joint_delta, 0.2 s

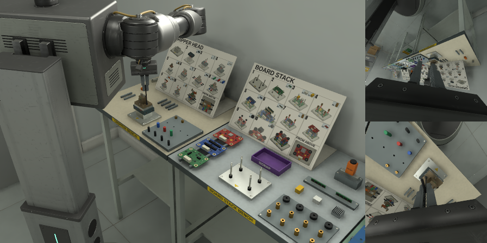R joints 81 15 -98 96 -81 -10 150, 488 -107 1025, 0 0 -100, -34 94 0, 4. L joints 62 75 -76 116 -52 23 42, 399 308 1107, 0 -71 -71, 100 0 -1, 22. Torso joints 930. Base. Camera -860 -622 1774, 81 21 -54, 24 -97 -1

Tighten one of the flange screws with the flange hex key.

R538493431507561528339496 L496497497496504497495500 T504 B500500500
